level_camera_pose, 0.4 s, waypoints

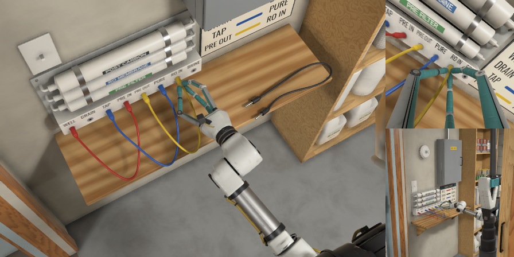R -24 1215 711, -54 19 82, 83 -6 56, 6, tips 0 -11 198, 7 5 198, -7 4 198. Base. Camera 2092, 0 90 43, 100 0 0
R494804428446519582583494556006t500500500i500500500m500500500 B500500500

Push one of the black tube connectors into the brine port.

R496799425444519581581492558027t500492502i510505502m490505502
